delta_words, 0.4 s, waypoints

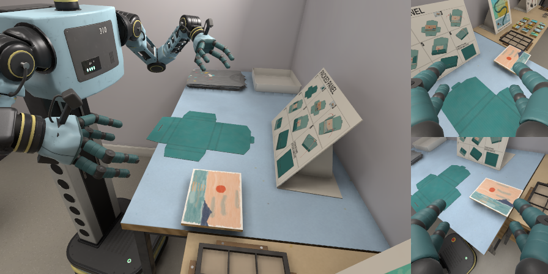R -164 279 375, 68 52 51, 50 17 -85, 90, tips 19 -53 131, 19 54 131, -19 54 131, -19 -54 131. L 48 242 842, 47 44 -77, -83 -6 -55, 90, tips 19 53 131, 19 -54 131, -19 -54 131, -19 54 131. Base. Camera 532, 1 56 83, 100 -3 0

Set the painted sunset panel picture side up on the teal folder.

R right 67 down 47 near 3 tipaway 1 cw 10 tipleft 14 close 27t500515500i500480500m500480500r500520500 L left 7 down 61 near 111 tipaway 2 ccw 15 tipleft 18 close 11t500494500i500505500m500505500r500495500 B500500500
